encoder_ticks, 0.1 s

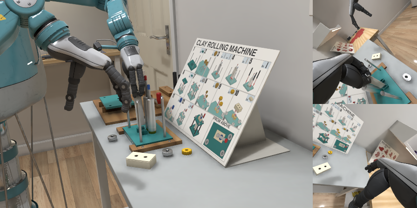R joints 27 37 -24 130 26 -98 40, 439 -228 211, 0 0 -100, 100 0 0, 96, tips 15 -12 123, 21 106 124, 4 106 125. L joints 81 48 -104 115 52 -35 24, 430 108 143, 8 -1 -100, -52 85 -5, 0, tips 15 -40 124, 24 -53 125, 6 -54 125. Torso joints 381. Base. Camera 679 -814 393, -20 94 -29, 98 18 -8
2353,2475,1772,3529,2345,934,2508,96,15,-12,123,21,106,124,4,106,125,2975,2596,861,3361,2638,1646,2319,0,15,-40,124,24,-53,125,6,-54,125,381,0,0,2048

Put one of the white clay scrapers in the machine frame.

2353,2475,1772,3529,2345,935,2507,96,15,-12,123,21,106,124,4,106,125,2964,2599,864,3361,2621,1646,2330,0,17,-57,117,22,-45,121,6,-45,121,381,0,0,2048
